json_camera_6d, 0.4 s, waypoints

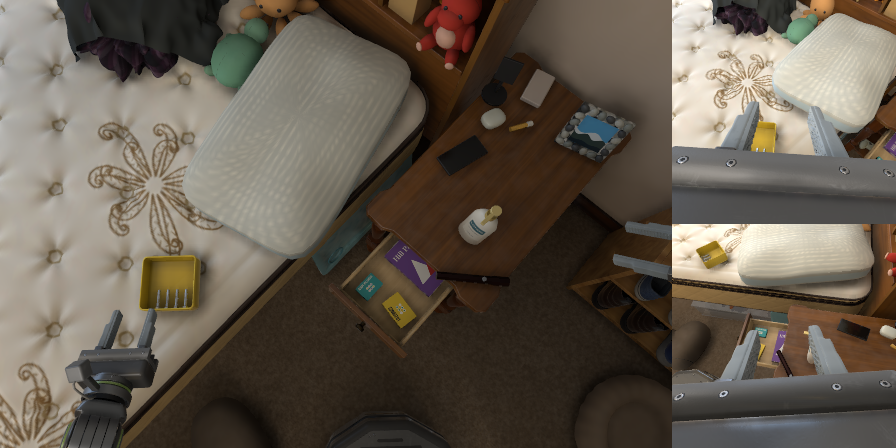R 465 32 718, -69 -20 69, 47 -85 23, 50. L -355 165 795, -3 -70 71, 100 -4 1, 50. Camera 1216, 0 -26 -97
{"right": {"position": [0.465, 0.032, 0.718], "rotation": [-0.543, -0.488, -0.683, 0.474, -0.850, 0.231], "gripper": 0.050}, "left": {"position": [-0.355, 0.165, 0.795], "rotation": [-0.021, -0.709, -0.705, 0.999, -0.036, 0.006], "gripper": 0.050}}

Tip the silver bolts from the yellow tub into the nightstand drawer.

{"right": {"position": [0.465, 0.057, 0.806], "rotation": [-0.543, -0.489, -0.683, 0.475, -0.849, 0.230], "gripper": 0.050}, "left": {"position": [-0.355, 0.189, 0.884], "rotation": [-0.020, -0.709, -0.705, 0.999, -0.036, 0.007], "gripper": 0.050}}
